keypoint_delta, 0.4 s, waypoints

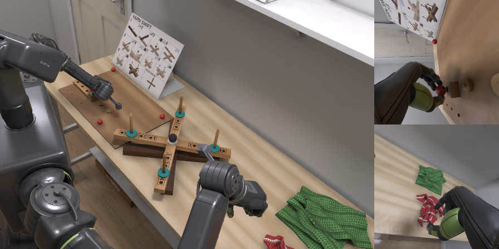R 201 703 458, -1 100 0, 91 1 42, 22, tips 15 21 124, 15 73 125, 7 44 74, -9 40 66, -21 39 59. L -369 969 1242, -70 66 28, -27 12 -96, 16, tips 15 -32 124, 24 -65 126, 6 -61 124, -10 -43 56, -22 -42 51. Base. Camera 1023, 6 67 74, 100 -9 0

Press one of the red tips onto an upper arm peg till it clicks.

R500500500504500502495500498t501500500i500500500m500500500r500500500l500500499 L500506499504498515496502489t502491498i499506498m501501500r500500500l501501501 B500500500
